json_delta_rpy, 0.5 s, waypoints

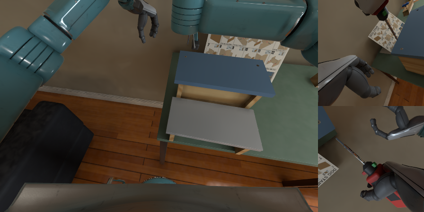R 645 -139 1232, 63 -78 -4, 78 63 -4, 0, tips 18 23 126, 20 41 105, 5 34 94. L 654 51 1095, 0 0 -100, -80 61 0, 40, tips 15 -19 124, 21 -74 125, 4 -75 125. Base. Camera 133 1 1371, 56 1 -83, 2 -100 0

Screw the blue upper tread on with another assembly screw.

{"right": {"position": {"x": -1.1, "y": -0.1, "z": 4.0}, "rotation": {"roll": 0.0, "pitch": 0.0, "yaw": -0.4}, "thumb": {"thumb_x": -0.3, "thumb_y": 7.0, "thumb_z": -0.4}, "index": {"index_x": -1.1, "index_y": -9.4, "index_z": -7.1}, "middle": {"middle_x": 0.2, "middle_y": -7.4, "middle_z": -16.7}}, "left": {"position": {"x": -0.9, "y": 0.0, "z": 0.2}, "thumb": {"thumb_x": 0.1, "thumb_y": 0.0, "thumb_z": 0.0}}}
